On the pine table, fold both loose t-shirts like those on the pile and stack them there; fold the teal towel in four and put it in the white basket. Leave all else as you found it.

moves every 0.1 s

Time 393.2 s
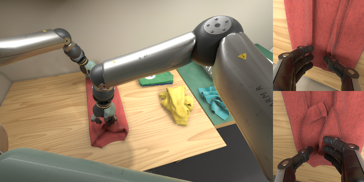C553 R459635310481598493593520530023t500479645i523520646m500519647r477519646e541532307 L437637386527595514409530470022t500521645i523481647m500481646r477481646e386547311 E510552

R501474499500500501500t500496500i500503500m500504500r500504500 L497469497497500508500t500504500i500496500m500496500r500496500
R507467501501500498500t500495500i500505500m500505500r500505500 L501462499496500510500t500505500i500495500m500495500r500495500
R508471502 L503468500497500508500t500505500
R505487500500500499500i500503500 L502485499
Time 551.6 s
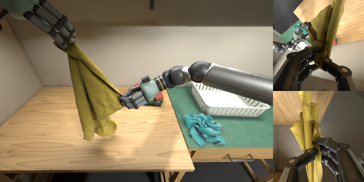C537 R487578342410541486515500401000t500494643i523502644m500511648r477503644e611546297 L448519343553580529428524564000t500504642i523497644m500488647r477497644e380499261 E502536

hold
hold
hold
hold
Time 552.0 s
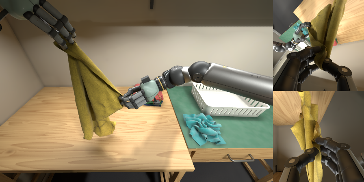C537 R487578342410541486515500401000t500494643i523502644m500511648r477503644e611546297 L448519343553580529428524564000t500504642i523497644m500488647r477497644e380499261 E502536

hold
hold
hold
hold
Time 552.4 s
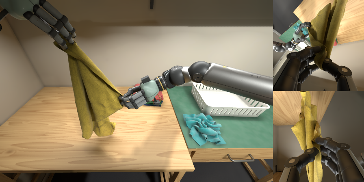C537 R487578342410541486515500401000t500494643i523502644m500511648r477503644e611546297 L448519343553580529428524564000t500504642i523497644m500488647r477497644e380499261 E502536

hold
hold
hold
hold
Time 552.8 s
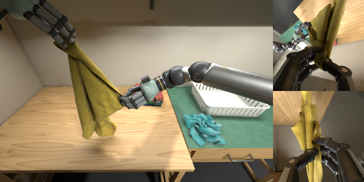C537 R487578342410541486515500401000t500494643i523502644m500511648r477503644e611546297 L448519343553580529428524564000t500504642i523497644m500488647r477497644e380499261 E502536

hold
hold
hold
R504495499502501499500 L500499498499496498500
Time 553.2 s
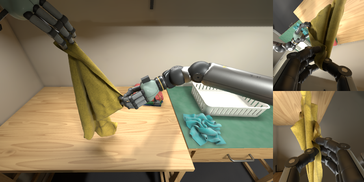C537 R487578342410541486515500401000t500494643i523502644m500511648r477503644e611546297 L448519343553580529428524564000t500504642i523497644m500488647r477497644e380499261 E502536

R508491499503502498500 L500500498497493497500
R509489498504502497500 L500500497497492497500
R509489498504502497500 L500500498497491497500
R509489499504502497500 L499500498497491497500
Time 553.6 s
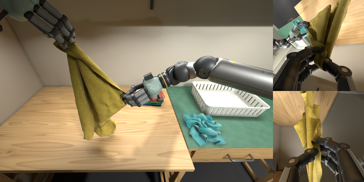C537 R490574342411545491512505401000t500494643i523502644m500511648r477503644e613542294 L448519342553579532422531554000t500504642i523497644m500488647r477497644e377501261 E502536

R509489500504501497500 L499501499496492497500
R509489499504501497500e503486494 L500501499496491496500
R510489499504502496500 L500500498496490496500
R510488499504502496500 L499500497497490496500
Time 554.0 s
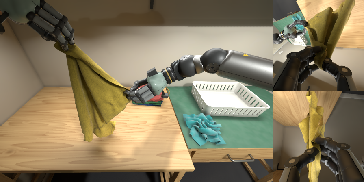C537 R494570342414550496510510401000t500494643i523502644m500511648r477502644e615537291 L447520342553578534417538541000t500504642i523497644m500488647r477497644e376503261 E502536

R511487499505502496500 L499500498497490496500
R511486499505502496500 L499501498496490496500
R511487499505502496500 L500501498495490496500
R512486499505502496500 L500500499495489496500
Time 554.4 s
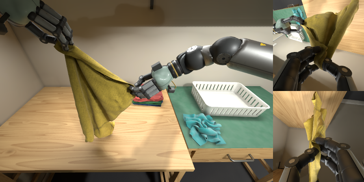C537 R498565342416555502508516402000t500494643i523502644m500511648r477502644e617532287 L446521342552577537415544527000t500504642i523497644m500488647r477497644e374505261 E502536

R512486499505503496500 L499500499496489496500
R511485499505503496500 L499501498496488496500
R511485498505502496500 L500501497495488495500e498501498
R511484498506502495500 L500501498495488495500
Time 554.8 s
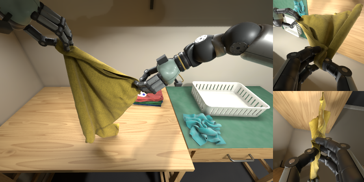C537 R503559342420559509506523403000t500494643i523502644m500511648r477502644e619527283 L446521342550577541415551508000t500504642i523497644m500488647r477497644e373506260 E502536

R511485498506503495500 L500501498495488495500
R511484498505503495500 L500501498495488495500
R511484498505503495500 L500501499496488495500
R510483498506504495500 L501502499496488495500
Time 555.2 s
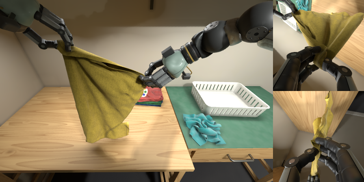C537 R509552342426564519503531405000t500494643i523502644m500511648r477502644e620522279 L446522342548576544420558486000t500504642i523497644m500488647r477497644e372507260 E502536

R510483497506505494500 L501502498496488494500
R509483496505505494500 L502500497497489494500
R509483496505504494500 L502501497497489494500
R509483496505504494500 L501501498496489494500
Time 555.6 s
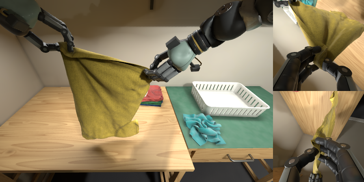C537 R513546342432568528500538408000t500494643i523502644m500511648r477502644e620516275 L446523342546575548428563471000t500504642i523497644m500488647r477497644e371509260 E502536

R508483495505504494500e497484490 L502501498496489495500
R508484495505504495500e497485490 L502502498497490495500
R508484495505504495500e497487491 L502502498497490495500
R507485496505504495500 L502501498497490495500
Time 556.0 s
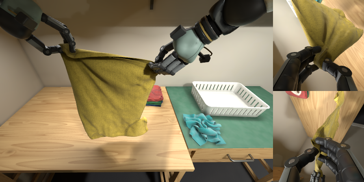C536 R516539340440571537498545411000t500494643i523502644m500511648r477503644e619510271 L447524342545574551439567457000t500504642i523497644m500488647r477497644e370510260 E502536

R506486496504504495500 L502501498497491495500
R507486496504504496500 L502501498497491495500e500499498
R507486496504503496500 L502501498497491496500
R507487495504503496500 L502500497497492496500
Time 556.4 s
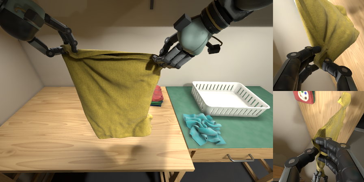C536 R520532339448572546496552414000t500494643i523502644m500511648r477503644e617505268 L448525342542573554453568444000t500504642i523497644m500488647r477497644e370510259 E502536

R506487495504503496500 L502501498497492496500
R506488496504503495500 L501501498498492496500
R506488497504503496500 L501501498498493496500
hold
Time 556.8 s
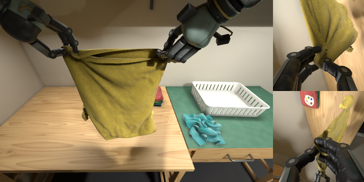C536 R522527338455572552496557418000t500494643i523502644m500511648r477503644e615501265 L448526341541573555464568436000t500504642i523497644m500488647r477497644e370510260 E502536

R502497498
L501499499500499500500
hold
hold
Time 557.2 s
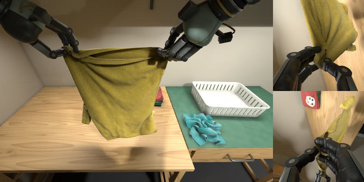C536 R522526338455572553496557418000t500494643i523502644m500511648r477503644e615501265 L448526341540573556466568435000t500504642i523497644m500488647r477497644e370510260 E502536

hold
hold
hold
hold
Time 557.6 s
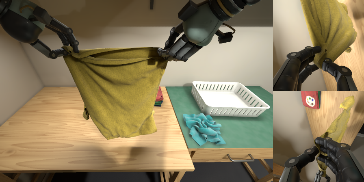C536 R522526338455572553496557418000t500494643i523502644m500511648r477503644e615501265 L448526341540573556466568435000t500504642i523497644m500488647r477497644e370510260 E502536

hold
hold
hold
hold
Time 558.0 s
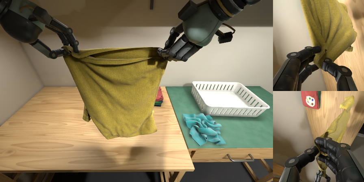C536 R522526338455572553496557418000t500494643i523502644m500511648r477503644e615501265 L448526341540573556466568435000t500504642i523497644m500488647r477497644e370510260 E502536

hold
hold
hold
hold
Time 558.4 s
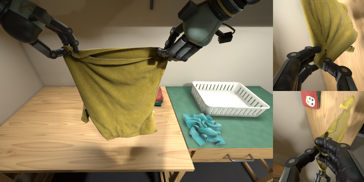C536 R522526338455572553496557418000t500494643i523502644m500511648r477503644e615501265 L448526341540573556466568435000t500504642i523497644m500488647r477497644e370510260 E502536

hold
hold
hold
hold
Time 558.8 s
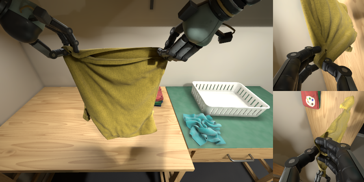C536 R522526338455572553496557418000t500494643i523502644m500511648r477503644e615501265 L448526341540573556466568435000t500504642i523497644m500488647r477497644e370510260 E502536

hold
hold
hold
hold
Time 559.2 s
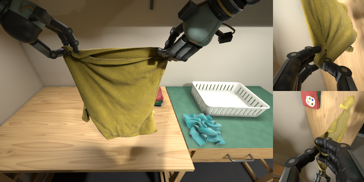C536 R522526338455572553496557418000t500494643i523502644m500511648r477503644e615501265 L448526341540573556466568435000t500504642i523497644m500488647r477497644e370510260 E502536

hold
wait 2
B495505502
B486514504
B476523507
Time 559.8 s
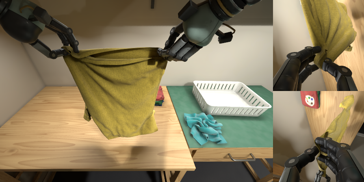C537 R522527338455572552496557418000t500494643i523502644m500511648r477503644e614501263 L448526341540573555465568435000t500504642i523497644m500488647r477497644e368510258 E502536

B468531510
B462538513
R497499498500501499500 B458542514
B456543514
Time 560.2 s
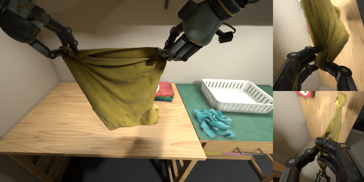C537 R522526337455572553496557418000t500494643i523502644m500511648r477503644e615500265 L448526341540573556466568436000t500504642i523497644m500488647r477497644e369510259 E502536

B458540513
B460538513
R503499499 B466533511
B474526509
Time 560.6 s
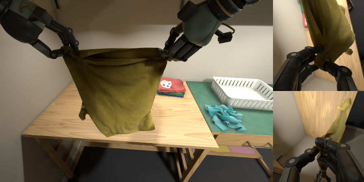C536 R522526338456573553496557418000t500494643i523502644m500511648r477503644e616500266 L448526342540572556466569436000t500504642i523497644m500488647r477497644e371510261 E502536

B482518506
B492508503
hold
hold
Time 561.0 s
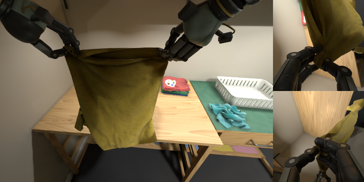C536 R523526339456573553496557418000t500494643i523502644m500511648r477503644e616501266 L449526342540573556466568436000t500504642i523497644m500488647r477497644e371510261 E502536

hold
hold
hold
hold
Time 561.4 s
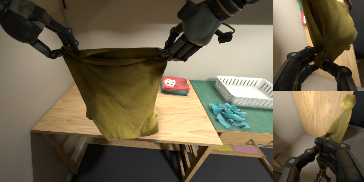C536 R522526338456572553496557418000t500494643i523502644m500511648r477503644e615500265 L448526341540573556466568435000t500504642i523497644m500488647r477497644e370510260 E502536

hold
hold
hold
hold
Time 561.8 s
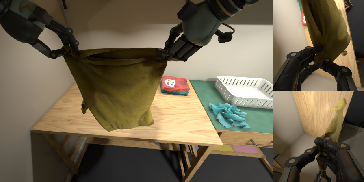C537 R522526338456573553496557418000t500494643i523502644m500511648r477503644e615500265 L448526341540573556466568435000t500504642i523497644m500488647r477497644e370510260 E502536

hold
hold
hold
hold
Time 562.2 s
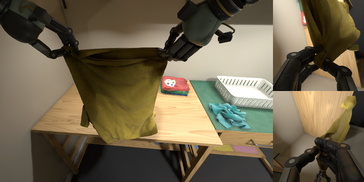C536 R522526338456572553496557418000t500494643i523502644m500511648r477503644e615500265 L448526341540573556466568435000t500504642i523497644m500488647r477497644e370510260 E502536

hold
hold
hold
hold
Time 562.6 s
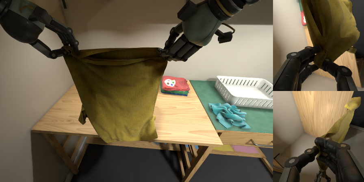C536 R522526338456572553496557418000t500494643i523502644m500511648r477503644e615500265 L448526341540573556466568435000t500504642i523497644m500488647r477497644e370510260 E502536

hold
hold
hold
hold
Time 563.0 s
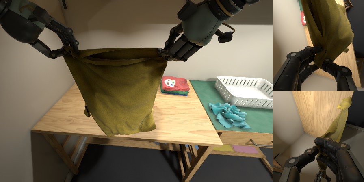C536 R522526338456572553496557418000t500494643i523502644m500511648r477503644e615500265 L448526341540573556466568435000t500504642i523497644m500488647r477497644e370510260 E502536

hold
hold
hold
hold
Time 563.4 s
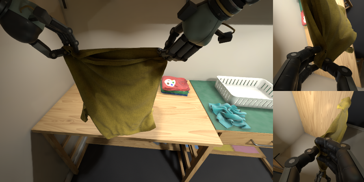C536 R522526338456572553496557418000t500494643i523502644m500511648r477503644e615500265 L448526341540573556466568435000t500504642i523497644m500488647r477497644e370510260 E502536

hold
hold
hold
hold
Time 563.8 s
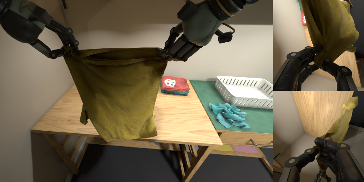C536 R522526338456572553496557418000t500494643i523502644m500511648r477503644e615500265 L448526341540573556466568435000t500504642i523497644m500488647r477497644e370510260 E502536

hold
hold
hold
hold
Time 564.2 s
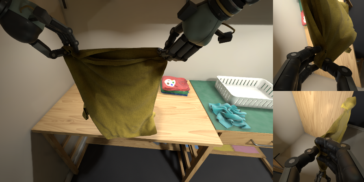C536 R522526338456572553496557418000t500494643i523502644m500511648r477503644e615500265 L448526341540573556466568435000t500504642i523497644m500488647r477497644e370510260 E502536

hold
hold
hold
hold
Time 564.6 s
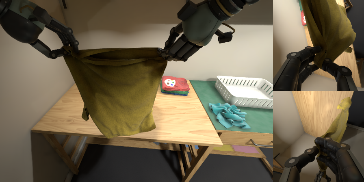C536 R522526338456572553496557418000t500494643i523502644m500511648r477503644e615500265 L448526341540573556466568435000t500504642i523497644m500488647r477497644e370510260 E502536

hold
hold
hold
hold
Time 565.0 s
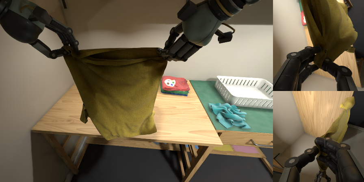C536 R522526338456572553496557418000t500494643i523502644m500511648r477503644e615500265 L448526341540573556466568435000t500504642i523497644m500488647r477497644e370510260 E502536

hold
hold
hold
hold
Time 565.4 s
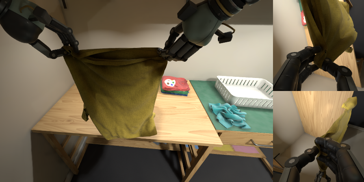C536 R522526338456572553496557418000t500494643i523502644m500511648r477503644e615500265 L448526341540573556466568435000t500504642i523497644m500488647r477497644e370510260 E502536

hold
hold
hold
hold
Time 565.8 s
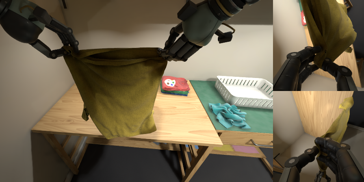C536 R522526338456572553496557418000t500494643i523502644m500511648r477503644e615500265 L448526341540573556466568435000t500504642i523497644m500488647r477497644e370510260 E502536

hold
hold
hold
hold
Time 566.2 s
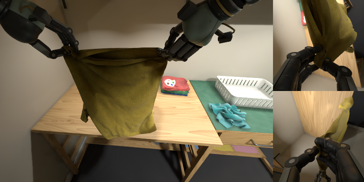C536 R522526338456572553496557418000t500494643i523502644m500511648r477503644e615500265 L448526341540573556466568435000t500504642i523497644m500488647r477497644e370510260 E502536

hold
hold
hold
hold
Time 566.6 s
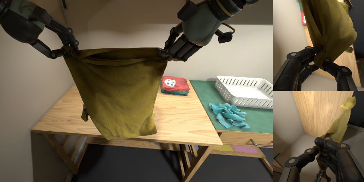C536 R522526338456572553496557418000t500494643i523502644m500511648r477503644e615500265 L448526341540573556466568435000t500504642i523497644m500488647r477497644e370510260 E502536

R500508492 L500507492499500500500
R500516486499500499500 L500516486
R500519484 L500520485498500501500
R500520486 L500520487497500501500
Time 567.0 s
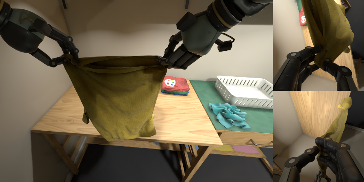C536 R522532334457573552496556418000t500494643i523502644m500511648r477503644e617502265 L448532337540574554466567434000t500504642i523497644m500488647r477497644e368513259 E502536

R501523491499500499500t500508496 L500522491
R501524495497501499500 L500523495498500500500
R501526497497501499500 L500525497497500501500
R501527497497501499500e502506504 L500527497496500501500e497506501
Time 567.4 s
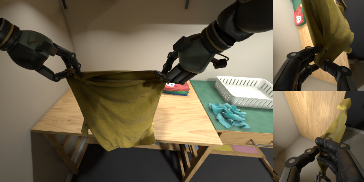C536 R522543331458575551496554416000t500494643i523502644m500511648r477503644e619506266 L448543335539576551465564432000t500504642i523497644m500488647r477497644e365518259 E502536

R501529497497501499500e501506505 L501529497496500501500
R500531496497500498500e501507508 L501531497497499501500
R501533497497500498500e501508509 L500533497497499501500
R501534498497501499500 L500534498496500501500
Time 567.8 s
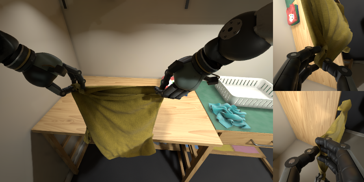C536 R522557331460579547496550414000t500494643i523502644m500511648r477503644e619509269 L448557334538580548465560428000t500504642i523497644m500488647r477497644e363522259 E502536

R500534498497501499500 L500535499496500501500
R500535498497501498500 L500534499497499501500
R501536498497501498500 L500535498497499501500
R501534499497501499500 L500535499496500501500
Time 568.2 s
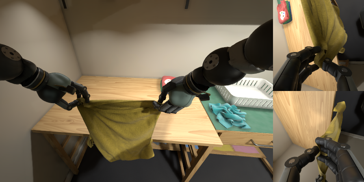C536 R522571330463581544496547412000t500494643i523502644m500511648r477503644e619513275 L448571334536582544465556425000t500504642i523497644m500488647r477497644e362527262 E502536

R501533500497501499500e498510511 L500534500496500501500e500506506
R501533500497500499500e497510511 L500532500497500501500
R500533500497500499500e497512513 L500532500498500501500
R500531500497501499500e497513514 L500531501498499501500
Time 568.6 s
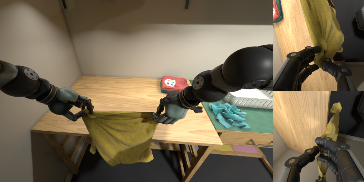C536 R522586331464584540496542409000t500494643i523502644m500511648r477503644e617518280 L448586334535585539464551422000t500504642i523497644m500488647r477497644e362530264 E502536

R500529501e497512512 L500529501497499501500
R501528502498500500500e497512510 L500528501497500501500
R501527501497500499500 L500527501498500501500
R501526501 L500527501498500501500
